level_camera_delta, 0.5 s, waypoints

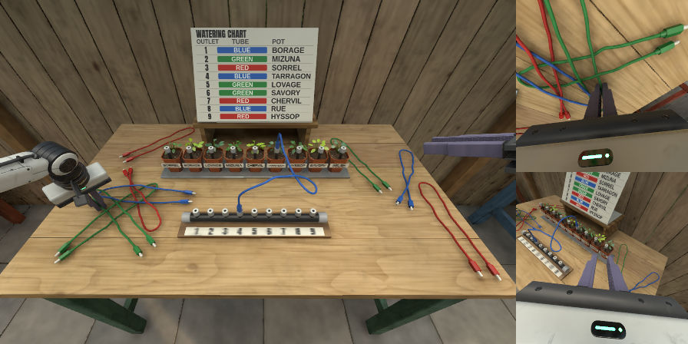R 380 287 363, -45 56 70, 84 0 54, 24. L -502 558 403, -23 95 21, -67 0 -74, 5. Base. Head 0 45. Camera 574, 0 71 70, 100 0 0

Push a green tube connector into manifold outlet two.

R500500500 L411388582518502521495 B500500500
